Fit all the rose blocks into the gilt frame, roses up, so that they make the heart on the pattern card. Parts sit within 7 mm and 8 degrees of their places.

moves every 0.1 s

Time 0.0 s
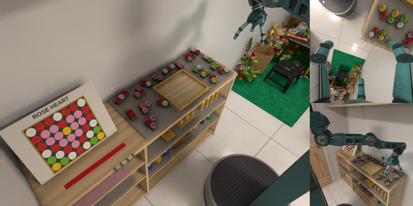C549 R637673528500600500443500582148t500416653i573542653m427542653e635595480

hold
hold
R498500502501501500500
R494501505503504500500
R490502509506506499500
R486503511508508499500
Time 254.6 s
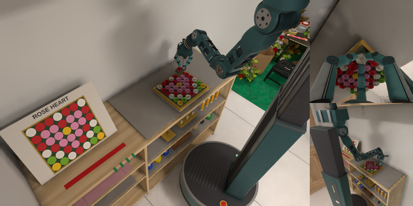C549 R544718517500600501585500447025t500479652i518510652m482510652e584664446

Ri481486489m519488489
R501500500i481486489m519487489
Ri481486489m519487489
Ri481486489m518487489
Ri481486489m518487489
Ri481486489m518487489
Ri481486489m518487489
R500500501499499500500i481486489m518487489
R500501502499497500500i481486489m518487489
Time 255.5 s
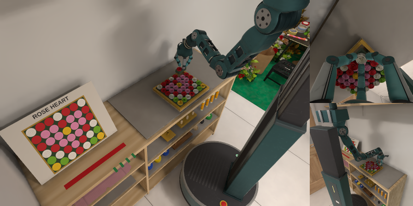C549 R544718517500600500585500447025t500479652i518510652m482510652e584664446

R500503502500496501500i481486489m518487489
R500504502500496501500i481486489m518487489
R501506501500497500500i481486489m518487489
R501509501i481486489m518487489
R500512498i481486489m518487489
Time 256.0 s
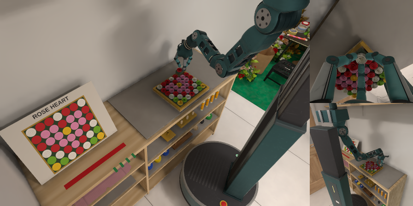C549 R544721518500600500588500452025t500479652i518510652m482510652e584663448

R499511496i481486489m518487489
R499510495i481486489m518487489
R500510497i481486489m518487489
R500510499i481486489m518487489
R500509501i481486489m518487489
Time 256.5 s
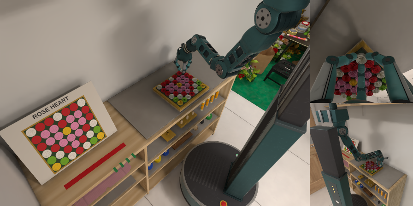C549 R544726516500600500587500452025t500479652i518510652m482510652e584664447

R500507502i481486489m518487489
R500505501i481486489m518487489
Ri481486489m518487489
Ri481486489m518487489
Ri481486489m518487489
Ri481486489m518487489
Ri481486489m518487489
Rt500508496i490492495m509493495
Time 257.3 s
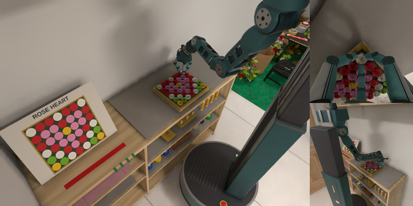C549 R544729517500600500588500452025t500479652i518510652m482510652e584663447

R500499500t500501500i499500500m501500500
Rt500499500i501500500m499500500
Rt500499500i501501500m499501500
Rt500498499i501501499m498501499
Rt500498500i502501500m498501500
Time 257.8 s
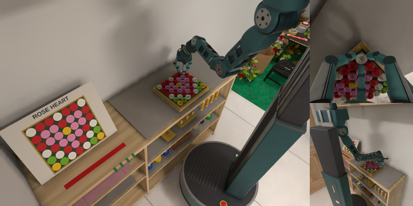C549 R544728517500600500588500452030t500476652i520512653m480511652e584663447

R500496500t500491500i509505500m491505500
R500490500t500491501m488507501
R500482497t500493500m491505500
R501476493m496502500
R502468486500499500500
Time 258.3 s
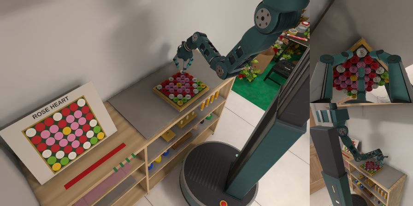C549 R544720515500600500588500452051t500467652i529517653m470517652e584664446

R503462476m501499500
R504456467500498500500
R505454460499497500500
R506456459499497499500
R505462460499497499500
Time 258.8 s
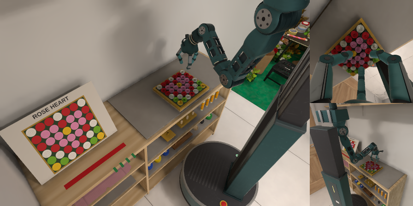C549 R547697497500600501590501455050t500467652i529517653m471517652e588668435

R504472468
R503482478498498500500
R502490489
R500496496
hold
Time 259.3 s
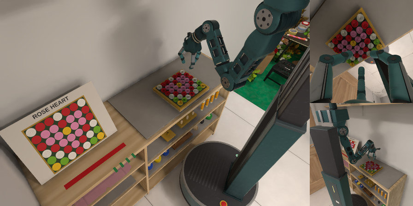C549 R548690488500600500591500458050t500467652i529517653m471517652e589669432

hold
hold
hold
hold
hold
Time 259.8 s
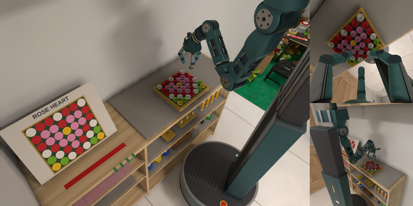C549 R548690488500600500591500458050t500467652i529517653m471517652e589668432

hold
hold
hold
